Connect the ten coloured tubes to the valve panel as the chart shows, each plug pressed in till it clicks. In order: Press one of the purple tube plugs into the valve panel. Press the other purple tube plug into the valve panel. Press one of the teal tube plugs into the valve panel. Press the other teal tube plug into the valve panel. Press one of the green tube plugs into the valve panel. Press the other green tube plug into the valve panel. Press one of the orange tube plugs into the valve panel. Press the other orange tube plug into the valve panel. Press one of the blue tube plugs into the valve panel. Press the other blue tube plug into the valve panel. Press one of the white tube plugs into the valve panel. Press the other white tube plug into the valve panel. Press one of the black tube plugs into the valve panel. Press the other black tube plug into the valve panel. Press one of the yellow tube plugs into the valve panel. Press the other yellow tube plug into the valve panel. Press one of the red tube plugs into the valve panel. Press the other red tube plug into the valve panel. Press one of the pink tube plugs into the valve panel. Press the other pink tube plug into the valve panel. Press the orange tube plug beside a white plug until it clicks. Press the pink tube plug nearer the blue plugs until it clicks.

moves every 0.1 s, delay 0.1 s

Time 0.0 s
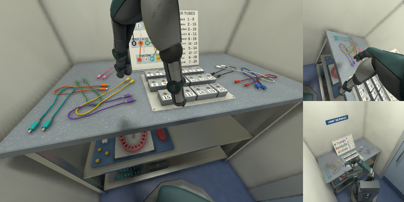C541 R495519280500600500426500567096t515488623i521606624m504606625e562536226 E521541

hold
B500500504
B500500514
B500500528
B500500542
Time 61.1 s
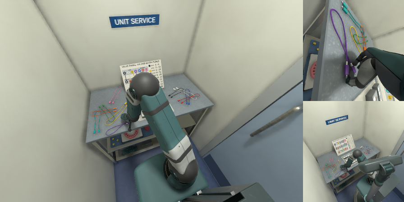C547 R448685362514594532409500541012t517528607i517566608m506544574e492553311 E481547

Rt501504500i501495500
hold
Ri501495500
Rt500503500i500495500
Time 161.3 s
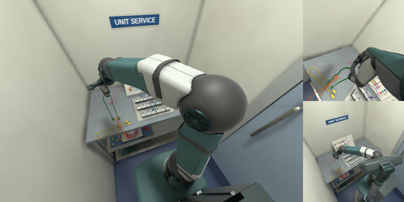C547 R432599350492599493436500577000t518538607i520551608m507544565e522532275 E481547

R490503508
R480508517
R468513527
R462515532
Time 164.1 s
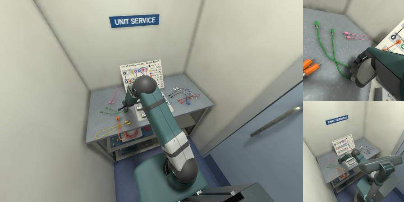C547 R438685390491599495455500589000t518538607i520551608m507544566e491564323 E481547

hold
hold
Rt500501499i500499499m500500501
Rt499492503i498511502m500499504
Rt498482503i496524502m499500506
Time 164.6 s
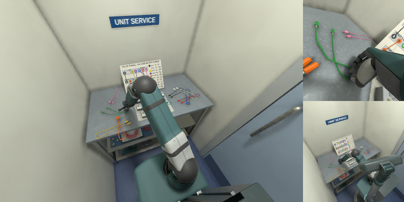C547 R438685390491599495455500589000t518538607i520551608m507544566e491564323 E481547

Rt498479503i496527502m499500506
Rt498481502m500500505
Rt498484501i499510500m500500503
Rt498487499
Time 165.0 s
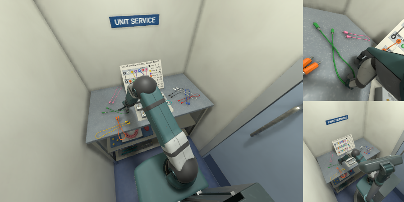C547 R438685390491599495455500589026t516520609i516577611m506544572e491564323 E481547

Rt499490499
R500496500t500493499
R500485500t501497500
R500473500t501503500
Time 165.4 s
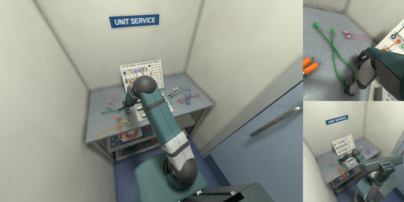C547 R438684390491599495455500589040t514507609i515580610m506544574e491564323 E481547

R500464499t501506501
R500464500
R500471500
R500481500t500502500
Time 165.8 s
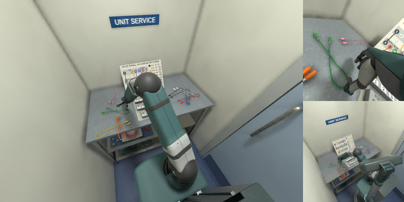C547 R438671390490599495455500589036t515511609i515581611m506544574e494557318 E481547

hold
R500498500
hold
hold
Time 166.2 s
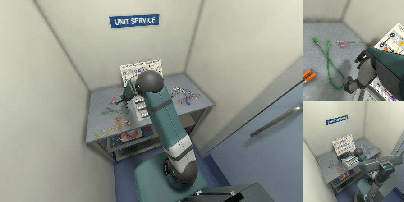C547 R438666390491599495455500589034t515513610i515581611m506544574e496554316 E481547

R493494497500501502500t502511497i502488497
R484489494499502504500
R469489488498504507500t501511497
R458494483497505510500t501508499i501494499
R451499480496506512500t500496499i500499499
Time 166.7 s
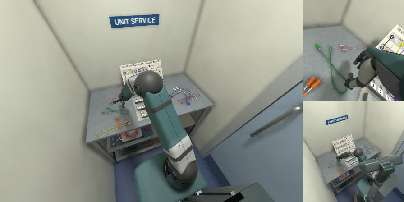C547 R431663388485599494458499591019t517523607i517570608m506544574e494553314 E481547

R448501479495506513500t500497499i500497499m500500498
R448502479495506513500t500499500i500498500m500500501
R449505480495506513500t500501500m500500501
R458518482495505511500t500504501
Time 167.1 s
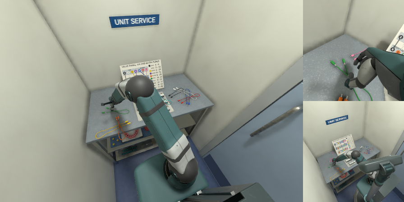C547 R410663379467594489466498594018t517523606i517567607m506544573e487557312 E481547

R468529486496503508500t500501500
R482530492498502505500t500503499i500497499m500500499
R493524497t501503499i500500501m500499500
R499513499t500502499i500498499m500500499
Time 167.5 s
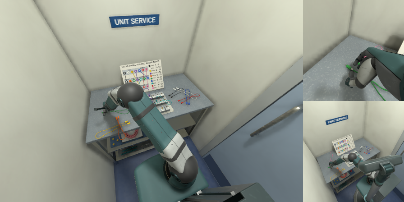C547 R396672373456589486471500596014t517526606i518565607m506544574e478565313 E481547

Rt500501501i500501501m500500501
Ri500501500
R501500500
R500501502
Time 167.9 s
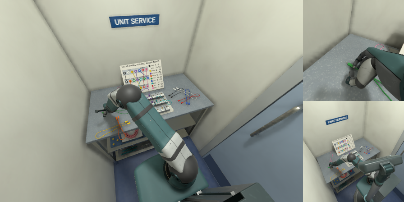C547 R396676373455588486471500596012t517528607i518565608m506543574e477567314 E481547

R495504508
R490509514500501500500
R488513516
R489516515
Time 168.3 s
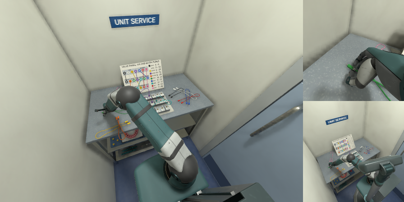C547 R393678377455588486471500596012t517528607i518566608m506543575e475570315 E481547

R493516510
R498515505
R501510501
hold
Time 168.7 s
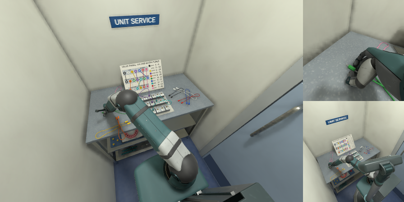C547 R390685380455588487472500596012t517528607i518566608m506543575e472578318 E481547

hold
Rt500505500i500495500
hold
Ri500495500
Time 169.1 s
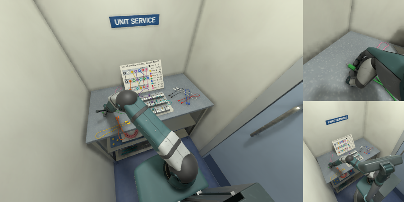C547 R390685380455588487472500596009t517530607i518564608m506543575e472578319 E481547

Ri501495500
Ri501495500
Rt501501500i501495500
Ri500499500
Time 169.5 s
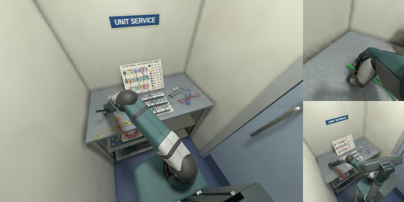C547 R390685380455588487472500596003t517533607i519558608m506543575e472578319 E481547

Rt500501498i500498498m500500499
Rt500503497i500496497m500500497
Rt500505497i501494497
Ri501495498m500500497
